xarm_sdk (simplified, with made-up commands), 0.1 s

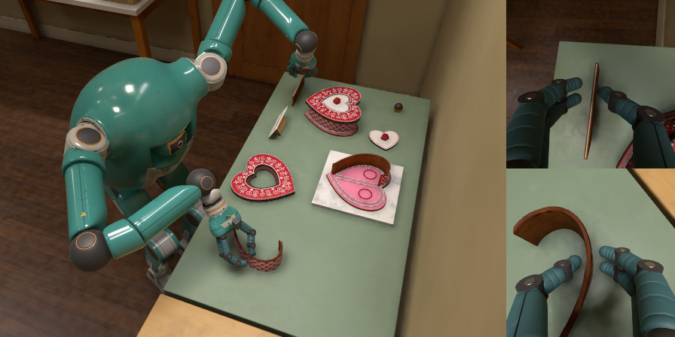R 561 -122 832, 62 -2 -78, -6 -100 -2, 22, tips 0 -20 145, 12 19 147, -12 19 147. L 221 581 884, -32 40 -86, 90 41 -14, 22, tips 0 20 146, 12 -19 147, -12 -19 147. Base. Camera 1003 -574 1838, -46 51 -73, 76 65 -2
right.set_servo_cartesian([561.1, -122.5, 831.5, -178.3, -38.6, -4.8])
right.set_gripper_position(150)
right.move_thumb(0.0, -20.4, 145.2)
right.move_index(11.5, 18.9, 146.9)
right.move_middle(-11.5, 18.9, 146.9)
left.set_servo_cartesian([220.5, 581.1, 884.2, -170.6, -29.4, 110.0])
left.set_gripper_position(147)
left.move_thumb(0.0, 20.0, 145.7)
left.move_index(11.5, -18.6, 146.6)
left.move_middle(-11.5, -19.2, 146.8)
base.move(0.0, 0.0, 0.0)

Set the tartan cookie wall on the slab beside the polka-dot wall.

right.set_servo_cartesian([561.1, -122.6, 831.8, -178.3, -38.6, -4.7])
right.set_gripper_position(86)
right.move_thumb(0.0, -16.5, 145.2)
right.move_index(11.5, 12.9, 146.9)
right.move_middle(-11.5, 12.9, 146.9)
left.set_servo_cartesian([220.6, 581.0, 884.2, -170.6, -29.4, 110.0])
left.move_thumb(0.0, 20.1, 145.7)
left.move_index(11.5, -18.0, 146.6)
left.move_middle(-11.5, -18.7, 146.8)
base.move(0.2, 0.0, 0.0)
